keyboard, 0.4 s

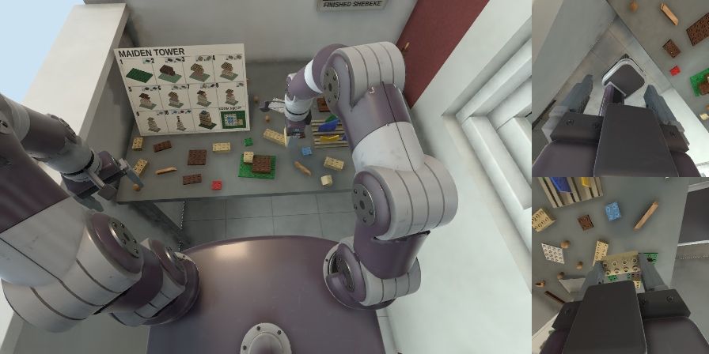R 80 648 500, -2 99 12, 5 12 -99, 62. L -361 560 253, 1 100 0, 78 -1 62, 94. Base. Camera 781, 0 88 47, 100 0 0

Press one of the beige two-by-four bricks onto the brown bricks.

R> a86 f35 s28 k5 e6 l6 x10
